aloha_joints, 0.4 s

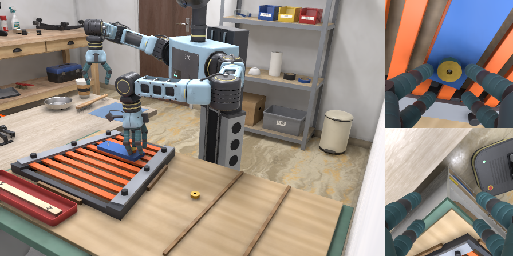R joints 112 64 -93 119 -74 100 75, 400 -241 198, 0 0 -100, -94 34 0, 60, tips 19 -38 131, 19 38 131, -19 37 131, -19 -38 131. L joints 89 52 -91 107 -90 94 -75, 443 213 77, -8 7 -99, -66 -75 0, 34, tips 19 25 131, 19 -25 131, -19 -24 131, -19 24 131. Torso joints 659. Base. Camera 914 1172 587, -54 -75 -38, -82 57 4
[1.559, 0.903, -1.587, 1.875, -1.563, 1.645, -1.317, 0.30, 0.019, 0.025, 0.131, 0.019, -0.025, 0.131, -0.019, -0.024, 0.131, -0.019, 0.024, 0.131, 1.951, 1.122, -1.627, 2.068, -1.290, 1.738, 1.313, 0.54, 0.019, -0.038, 0.131, 0.019, 0.038, 0.131, -0.019, 0.037, 0.131, -0.019, -0.038, 0.131, 0.659, 0.000, 0.000, 0.000]

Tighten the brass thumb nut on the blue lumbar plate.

[1.529, 0.917, -1.550, 1.876, -1.506, 1.588, -0.235, 0.30, 0.019, 0.025, 0.131, 0.019, -0.025, 0.131, -0.019, -0.024, 0.131, -0.019, 0.025, 0.131, 1.951, 1.122, -1.627, 2.068, -1.290, 1.739, 1.313, 0.54, 0.019, -0.038, 0.131, 0.019, 0.038, 0.132, -0.019, 0.038, 0.131, -0.019, -0.038, 0.131, 0.659, 0.000, 0.000, 0.000]
